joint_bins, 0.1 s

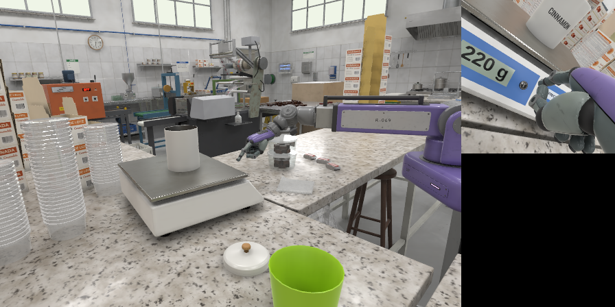R joints 21 90 41 40 -53 -55, 683 -119 1006, 25 9 -96, 91 33 26, 0, tips 33 78 94, 29 111 115, 6 29 74, -8 26 68, -19 29 65. Torso joints 670. Camera 683 921 1326, 8 -96 -26, -100 -7 -3

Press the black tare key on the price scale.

130 135 127 126 121 132 0 128 128 128 128 128 128 128 128 128 128 128 128 128 128 128 128
